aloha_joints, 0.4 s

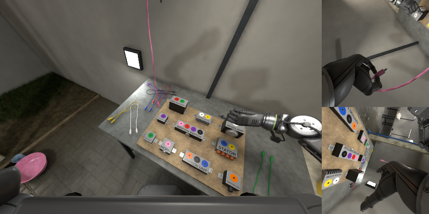R joints -47 66 40 123 -56 42 49, 422 -321 219, 85 16 -50, -19 98 0, 61, tips 13 -11 103, 13 89 104, 5 37 63, -9 34 56, -18 32 50. L joints 130 35 -80 105 85 -57 -21, 488 1 615, 88 0 -48, -3 100 -6, 1, tips 15 -30 91, 16 -49 92, 5 -38 52, -9 -36 47, -18 -35 42. Torso joints 819. Base. Head 0 50. Camera 129 -2 620, 64 0 -77, 0 -100 0
[2.262, 0.606, -1.394, 1.838, 1.477, -0.995, -0.358, 0.02, 0.015, -0.030, 0.091, 0.016, -0.049, 0.092, 0.005, -0.038, 0.052, -0.009, -0.036, 0.047, -0.018, -0.035, 0.042, -0.817, 1.156, 0.691, 2.146, -0.980, 0.734, 0.858, 0.76, 0.013, -0.011, 0.103, 0.013, 0.089, 0.104, 0.005, 0.037, 0.063, -0.009, 0.034, 0.056, -0.018, 0.032, 0.050, 0.819, 0.000, 0.000, 0.000, 0.001, 0.873]

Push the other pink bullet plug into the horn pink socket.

[2.275, 0.598, -1.387, 1.836, 1.487, -1.012, -0.348, 0.00, 0.016, -0.038, 0.087, 0.017, -0.042, 0.088, 0.005, -0.038, 0.052, -0.009, -0.036, 0.047, -0.018, -0.035, 0.042, -0.817, 1.156, 0.691, 2.146, -0.980, 0.734, 0.858, 0.75, 0.013, -0.010, 0.103, 0.014, 0.089, 0.104, 0.005, 0.036, 0.063, -0.009, 0.034, 0.056, -0.018, 0.032, 0.050, 0.819, 0.000, 0.000, 0.000, -0.002, 0.874]
